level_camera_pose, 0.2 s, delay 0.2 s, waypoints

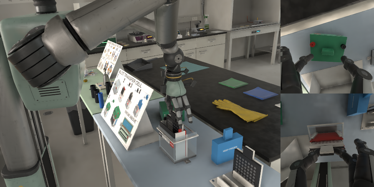R 108 450 886, 0 100 -1, 41 -1 -91, 30, tips 0 -26 145, 23 78 145, 0 22 146, -23 78 145. L 138 502 1233, 0 100 -2, 7 -2 -100, 74, tips 0 47 145, 23 -100 131, 0 -45 146, -23 -101 130. Base. Camera 643, -3 37 93, 100 7 0
R527613472500600499541499409030t500500500i500500500m500500500r500500500 L535626558500600498507498400074t500500500i500500500m500500500r500500500 B500500500

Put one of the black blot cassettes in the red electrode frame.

R527622472500600500540500408016t500512496m500479492 L534625558500600498507498400075t500501500i500498498r500499499
